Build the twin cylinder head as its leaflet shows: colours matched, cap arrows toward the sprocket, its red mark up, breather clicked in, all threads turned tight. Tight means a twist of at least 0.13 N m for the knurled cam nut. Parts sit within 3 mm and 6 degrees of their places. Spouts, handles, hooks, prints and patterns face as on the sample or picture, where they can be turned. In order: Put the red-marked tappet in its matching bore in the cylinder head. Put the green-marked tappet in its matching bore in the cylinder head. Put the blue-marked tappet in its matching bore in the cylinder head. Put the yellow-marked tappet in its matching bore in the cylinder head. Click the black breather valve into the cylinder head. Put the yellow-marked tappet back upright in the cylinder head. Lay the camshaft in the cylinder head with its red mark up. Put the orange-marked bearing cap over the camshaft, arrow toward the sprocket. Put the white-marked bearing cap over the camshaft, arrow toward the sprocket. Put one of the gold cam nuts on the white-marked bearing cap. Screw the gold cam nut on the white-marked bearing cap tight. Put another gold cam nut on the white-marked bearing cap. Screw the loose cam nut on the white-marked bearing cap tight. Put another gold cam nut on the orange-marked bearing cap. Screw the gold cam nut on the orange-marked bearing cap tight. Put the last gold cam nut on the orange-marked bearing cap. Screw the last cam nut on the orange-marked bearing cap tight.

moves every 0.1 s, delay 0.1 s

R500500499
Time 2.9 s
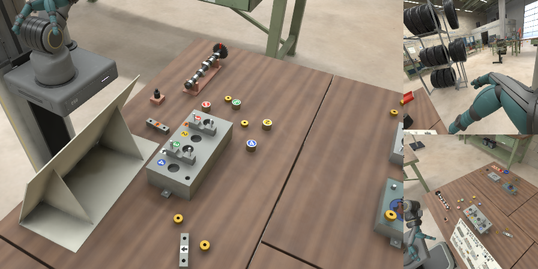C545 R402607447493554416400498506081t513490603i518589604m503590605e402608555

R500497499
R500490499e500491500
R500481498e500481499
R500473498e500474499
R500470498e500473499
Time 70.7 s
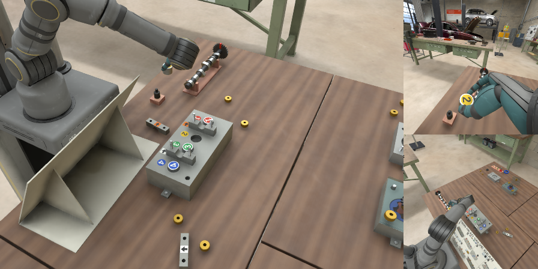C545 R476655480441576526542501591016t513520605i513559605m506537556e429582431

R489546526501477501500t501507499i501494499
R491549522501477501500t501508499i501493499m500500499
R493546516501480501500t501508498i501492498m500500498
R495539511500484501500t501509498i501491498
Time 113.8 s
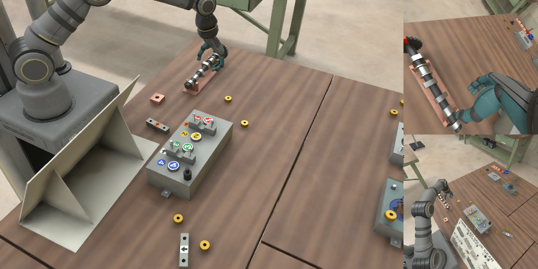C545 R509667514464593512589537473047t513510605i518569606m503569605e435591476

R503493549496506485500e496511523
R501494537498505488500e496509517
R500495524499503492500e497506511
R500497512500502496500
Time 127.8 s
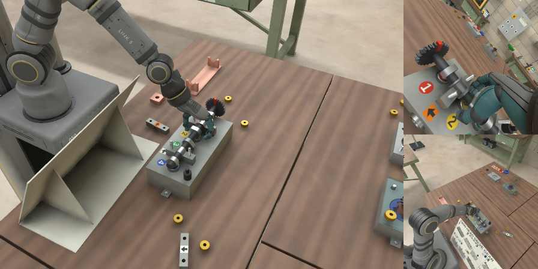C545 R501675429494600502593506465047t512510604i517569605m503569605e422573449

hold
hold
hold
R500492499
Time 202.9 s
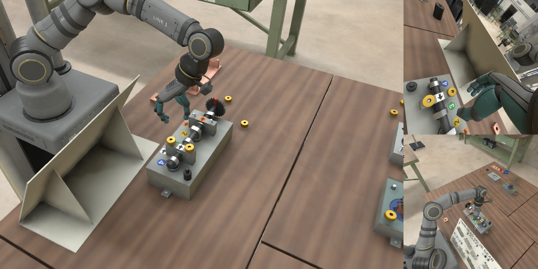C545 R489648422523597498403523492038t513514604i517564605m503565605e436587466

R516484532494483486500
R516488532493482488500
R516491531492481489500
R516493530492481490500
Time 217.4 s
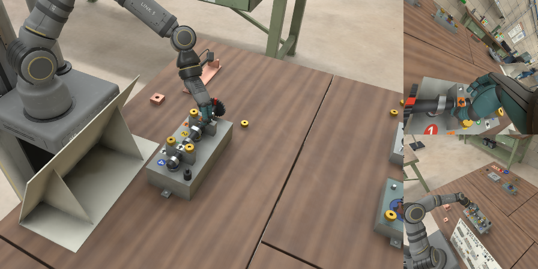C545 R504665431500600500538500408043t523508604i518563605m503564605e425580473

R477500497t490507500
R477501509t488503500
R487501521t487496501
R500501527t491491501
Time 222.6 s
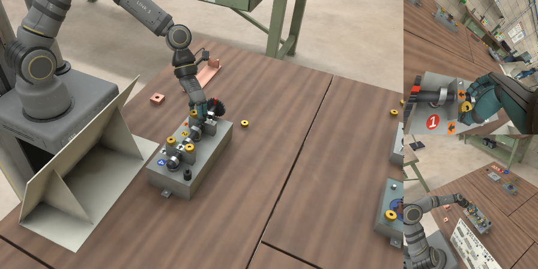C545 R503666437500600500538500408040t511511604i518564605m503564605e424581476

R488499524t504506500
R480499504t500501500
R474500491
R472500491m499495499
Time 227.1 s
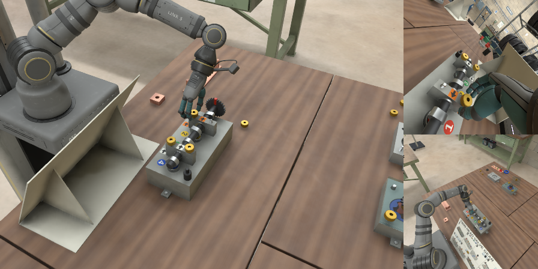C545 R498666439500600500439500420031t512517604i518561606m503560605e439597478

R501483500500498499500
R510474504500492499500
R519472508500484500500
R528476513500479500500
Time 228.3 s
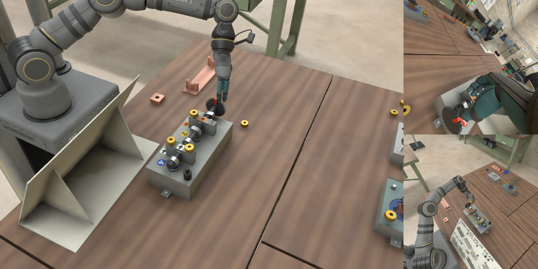C545 R522656450499600500495500400038t513514604i518565606m504564605e443602477

R526519512501477499500
R524522511501476499500
R523524510500476499500
R520528509500476499500
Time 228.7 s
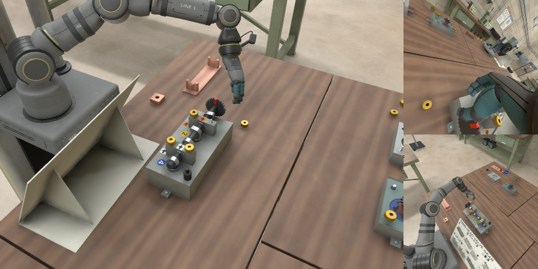C545 R531663454500600500522500403038t513514604i518565606m504564605e444605477

R518531508500477500500
R515535507501477500500
R513537505500477500500
R510535504500480499500
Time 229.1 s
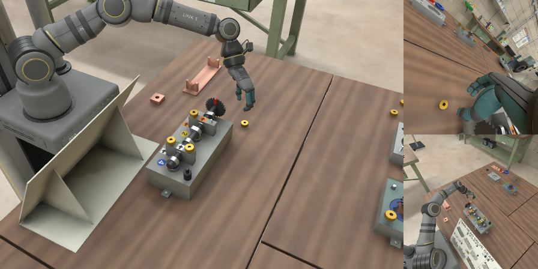C545 R537676458500600500551500414038t513514604i518565606m504564605e446608477

R506529502500484499500
R503518501501490499500
hold
hold
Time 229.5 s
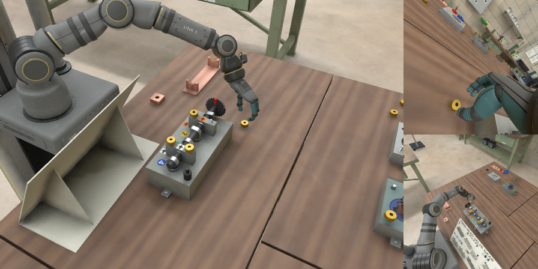C545 R539683459500600500563500423038t513514604i518565606m504564605e446609477

hold
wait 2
R500507499
R500514498500501500500
R500521498
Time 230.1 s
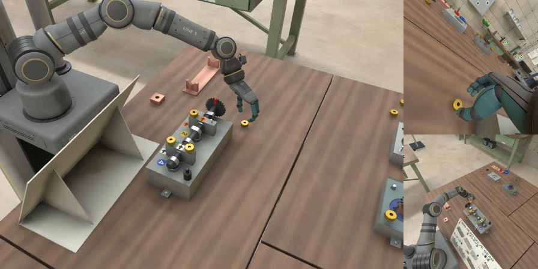C545 R539685459500600500564500423038t513514604i518565606m504564605e447611477

R500522498t500501500i500499500m500499500
R500519499500500500500t500505500i500497500m500498500
R499514499t500502500i500498500
R499508499t500504500i500497500
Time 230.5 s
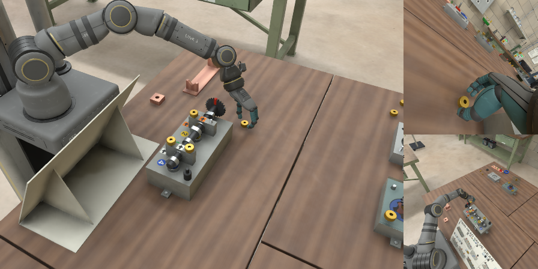C545 R539692458500600500563500422034t513517604i518563606m504563605e448615477

Rt500499500i500499500
hold
Rt500502500i500497500m500497500
Rt500504500i500494500m500495500
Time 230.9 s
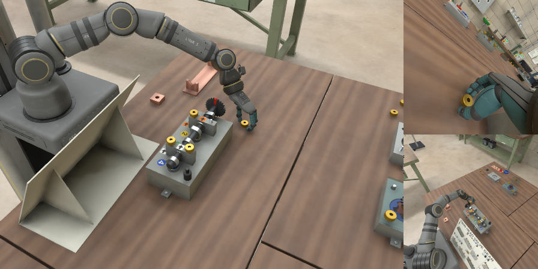C545 R539694458500600500563500423032t513517604i518561606m504562605e448615477

Rm500495500
Rt500504500i500494500m500495500
Rt500504500i500494500m500495500
Ri500494500m500495500
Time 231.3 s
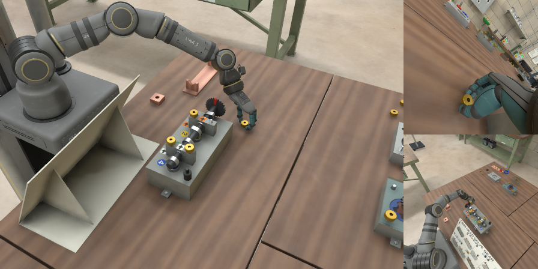C545 R539693458500600500563500423021t513521604i518555606m504555606e448615477

Rt500499500i500499500m500494500
Ri500500499m500494500
Rt500506499i500495498m500499499
Rt500512498i500492498
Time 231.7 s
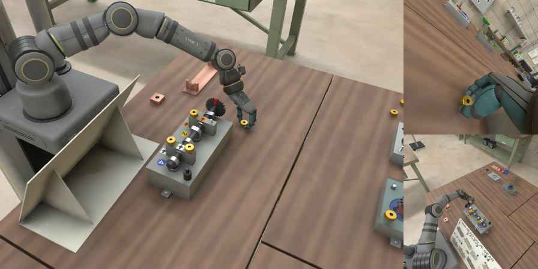C545 R539693458500600500563500423020t513519605i518553605m504551606e448615477

Rt500508499i500495499
Rt500508498i499495499m500499499
Rt501508498i499494498m500497499
Rt501509498i499493498
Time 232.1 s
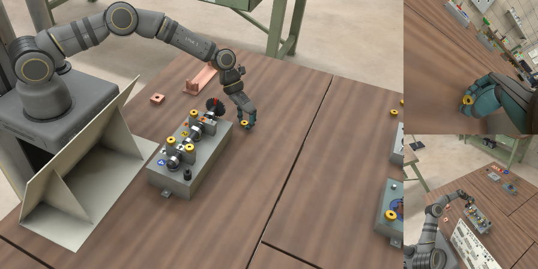C545 R539693458500600500563500423019t512521604i518552606m504553605e448615477

hold
hold
R499490499500499500500
R499478498500498500500t501510498
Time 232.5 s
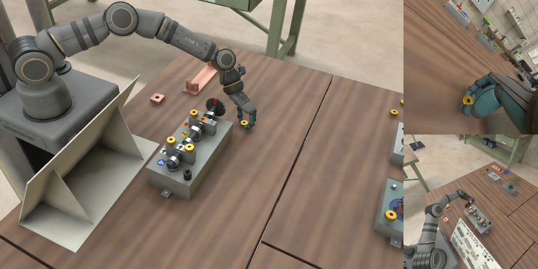C545 R539693458500600500563500423019t513521605i518552606m504553605e448615477

R496460496500495500500i500492498
R492447493500492500500
R488440489500489500500
R483440485500488500500t502511497i499492497
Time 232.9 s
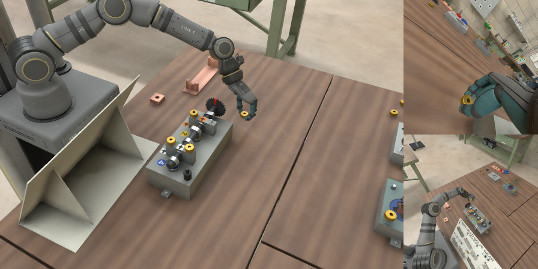C545 R537677456500600500569500428018t513521605i518552606m504553605e443602476

R478444479500488501500t502512497i499491497m500497499
R472448474500488501500
R466457468500487501500
R461467465500487500500
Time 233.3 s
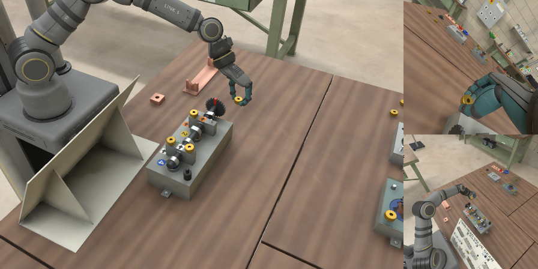C545 R529659448500600500579500439018t513522605i518552606m503552605e433585469

R457484461500488500500
R457499461500489500500
R464513467500491501500
R474520476500493501500
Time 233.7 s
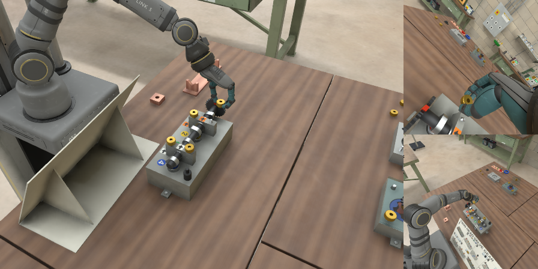C545 R513658435500600500587500452018t513522605i518552606m503552605e422574460

R486517487
hold
hold
hold
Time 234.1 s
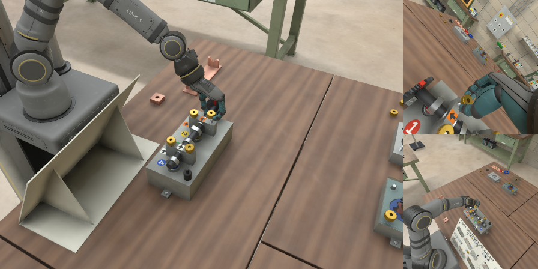C545 R511661433500600500589500454018t513522605i518552606m503552605e421574458

hold
R500502499502500499500
R501504498503500497500
R501506497
R501506498
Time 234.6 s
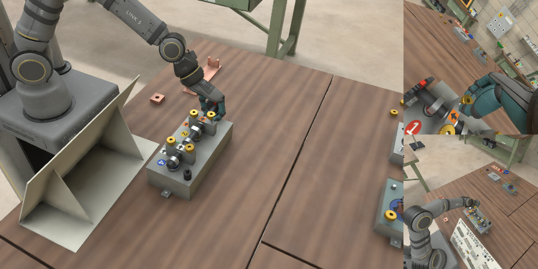C545 R511662432502600502589499454018t513522605i518552606m503552605e422574457

R500506499
R500506499
hold
R500502499
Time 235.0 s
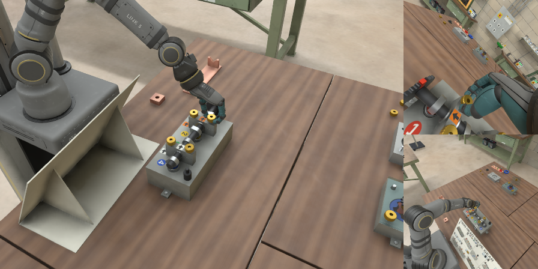C545 R511664433502600502589499454018t513522605i518551606m503552605e423574457

Rt500512497
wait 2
Rt500506499i500496499m500499500
Rt501500500i500499500m500499500
Rt500499500i500501500m500501500
Rt500499500i500502500m500502500
Rt500498500i500503500m500503500
Rt500498500i500503500m500503500
Rt500492500i500510500m500510500
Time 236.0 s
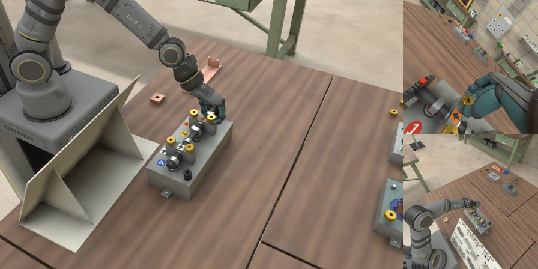C545 R511665432502600502589499454023t513519605i518554606m503555606e423574457

Rt500494500
Rt500498500
hold
hold
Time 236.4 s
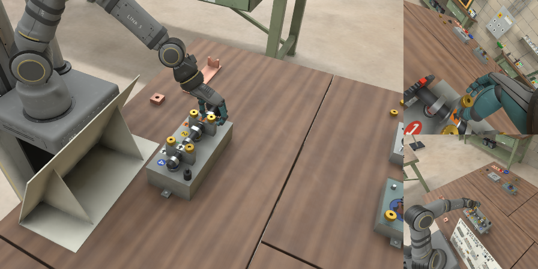C545 R511665432502600502589499454037t513515605i518564606m503564606e423574457

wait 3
R502499497499500501500
R506498496498500502500
R513499499498500502500
R520500503
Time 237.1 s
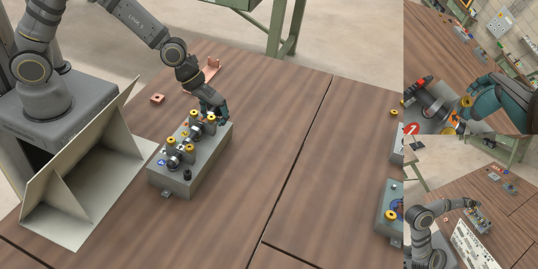C545 R513664432500600501589500454038t513513605i518564606m503564606e424575457

R523500499
R522500489t500505500
R511500478t499507499
R498500473t497508499
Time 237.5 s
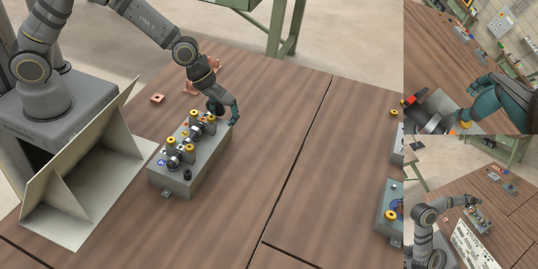C545 R520665431500600501588500453039t517512605i518564606m503564606e429579456

R484500480
R475500492t492501500
R478501509t494497500
R487500520t497495500
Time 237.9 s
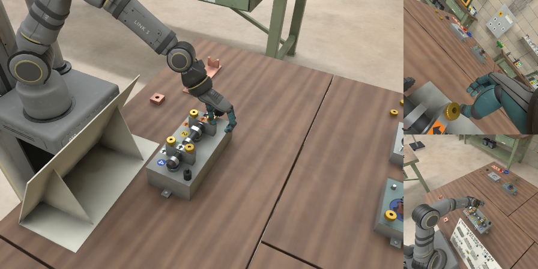C545 R514664426500600501588500453029t510522604i518564606m503564606e426576454

R502501523t500493501
R515500519t503493501
R523500507t508496501
R524500493t511503501
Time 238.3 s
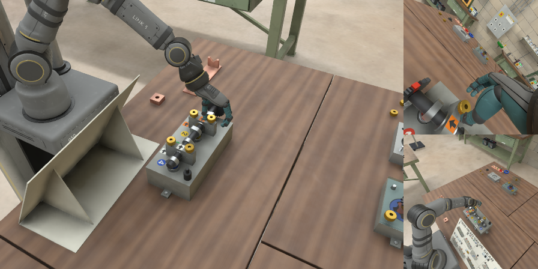C545 R516665432500600500589500454047t505504604i518564606m503564606e427577458

R514500480500500500500t510511501
R500500473t504515500
R484500479t498514499
R475501490t495509499
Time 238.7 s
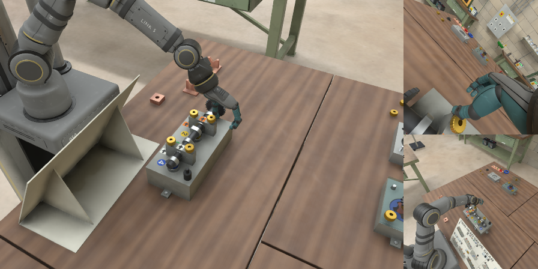C545 R518664426500600500588500453029t521522603i518564606m503564606e429578454

R477501507t493501500
R486501520t492495501
R501501525t494489502
R514502522t499484503
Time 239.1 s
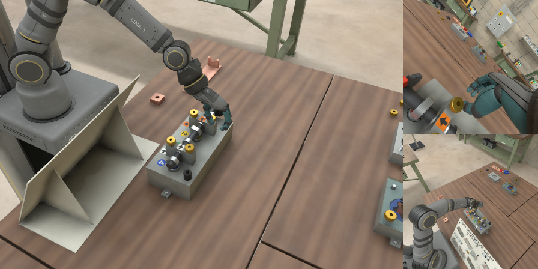C545 R514664429500600500588500453022t505530601i518564606m503564606e425576456

R521501510t505482504
R522501498t513481504
R511502489t519484504
R499503483t522487503
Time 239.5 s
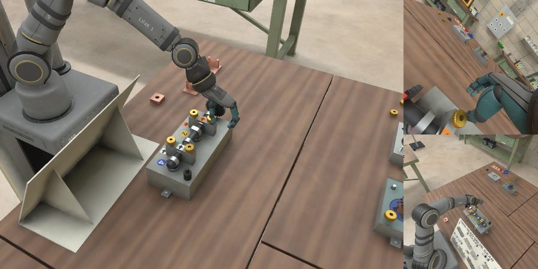C545 R520664428500600500589500454035t500516603i518564606m503564606e429578455

R484503488t521490502
R476502497t517491500
R477502512
R486502523
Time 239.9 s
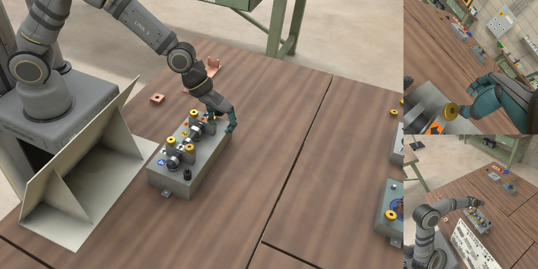C545 R514665425500600500589500454036t515516604i518564606m503564606e426576454

R503501527t508490500
R517501520
R522501503t495505501
R521500489t491508501
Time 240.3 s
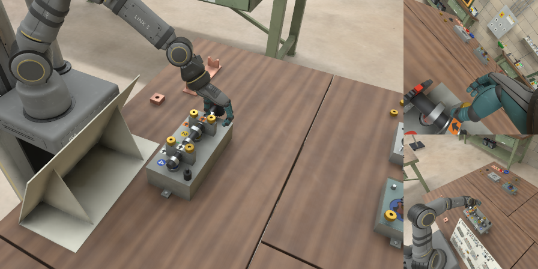C545 R517665433500600500589500454045t521507605i518564606m503564606e428577458

R509500479t491508500
R497500476
R483500481t493505499
R475500491t491500500
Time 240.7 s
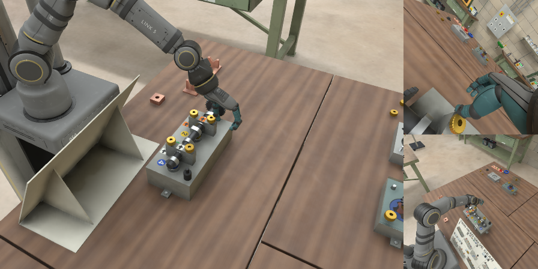C545 R519665426500600500588500453031t517520604i518564606m503564606e429578454

R476501508t492496500
R484500521t496493500
R489500521t499493500
R491501516t502494501
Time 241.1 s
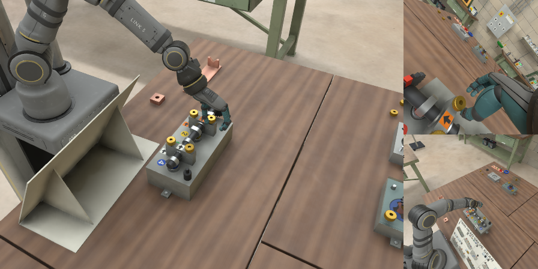C545 R512665430500600500589500454036t507515604i518564606m503564606e425575457

R493500508t504497501
Rt504500501
Rt503502500
R499500499
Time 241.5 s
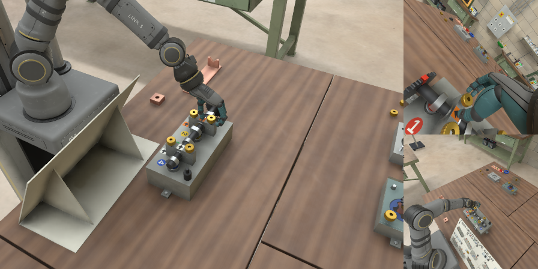C545 R511665432500600500589500454037t512515605i518564606m503564606e423575458

hold
R500500499
R504499497
R509499495
R516499499
R521499503
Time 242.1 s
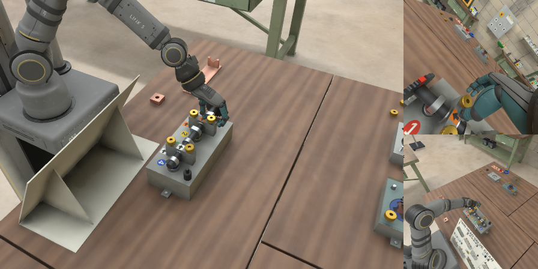C545 R513665432500600500589500454038t512513605i518564606m503564606e425576458

R524499499t501502500
R522500488t502505500
R511500478t500508500
R498500474t498508500
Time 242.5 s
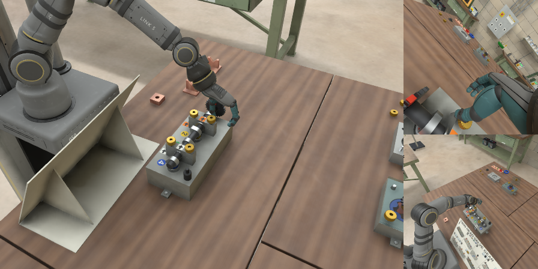C545 R520665430500600500589501454039t518512605i518564606m503564606e430579456

R483500480t494507499
R475501492t493502499
R477501509t494497500
R487500521t496494501
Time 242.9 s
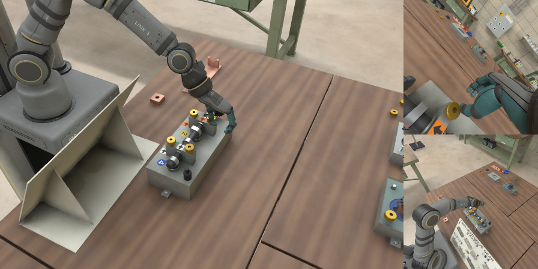C545 R514665426500600500589500453028t511523603i518564606m503564606e426576454

R502500523t499492501
R516500519t503493501
R523501506t508496501
R524500492t511502501
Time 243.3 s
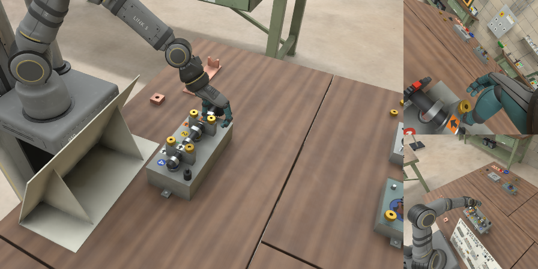C545 R516665432499600500589501454047t505504604i518564606m503564606e427577458

R513500479t510510500
R500500473t504515500
R484500479t498515499
R476500490t492511499
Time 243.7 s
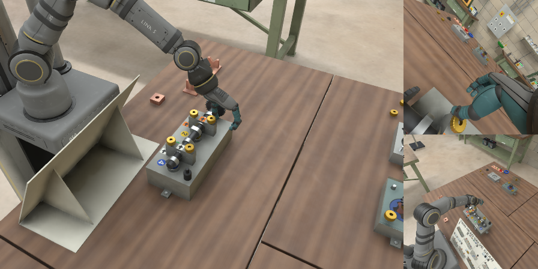C545 R519665427500600500588500453033t523518604i518564606m503564606e429578454

R477501507t490503500
R484501520t491495501
R488502522t495490502
R489502518t500485503
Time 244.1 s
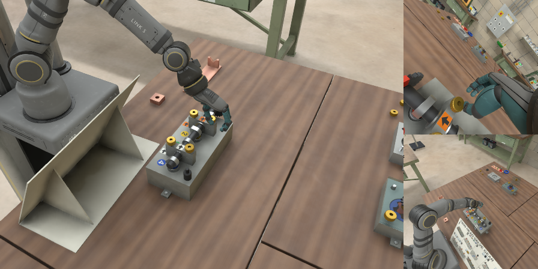C545 R512666429500600500588500453024t505527602i518564606m503564606e425575457

R492501512t506485503
Rt507490501
Rt504498500
Rt502501500
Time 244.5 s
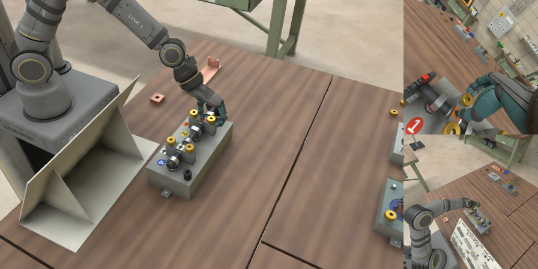C545 R511666432500600500589500454039t512513604i518564606m503564606e423575458

Rt501503500
Rt500503500i500497500m500497500
R500499499t500504499i500496499m500498499
R501499499t501510499i499492499m500496499
Rt500504500i500495500m500495500
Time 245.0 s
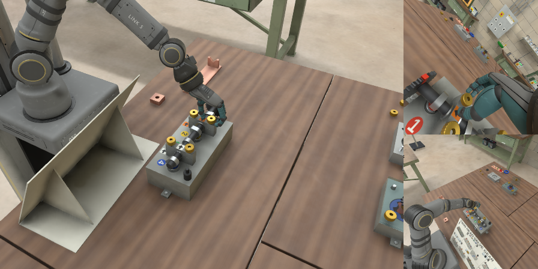C545 R511666432500600500589500454030t513518604i518559605m503561605e423575458

Rt500503500i500496500
R500499499t499502500i500496500m500496500
Rt500503500i500495500m500495500
Rt500500501i500499500m500495500
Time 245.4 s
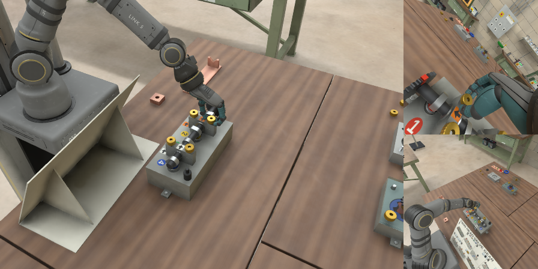C545 R511666432500600500589500454022t513521604i518555606m503556605e423575458

Rt500498500i500501500m500495500
Rm500495500
Rt500510498i499492498m500497499
Rt501518495i499487496m500495497
R499500499500503500500t501512498i500491498m500497498
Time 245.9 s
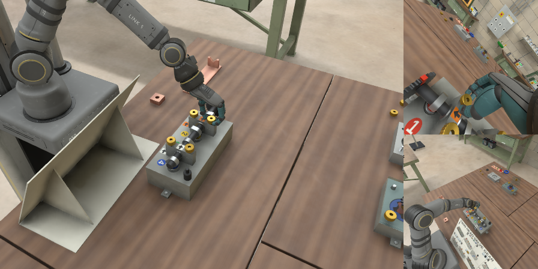C545 R511666432500600500589500454019t513522604i517554605m503553606e423575458

R499501499500519500500t501514497i500490497m501496498e506510529
R499501499500538500500t502516496i500489497m501495498
R500500499500552500500t502518494i499487495m500494497
R500499500499558500500t502520493i498485494
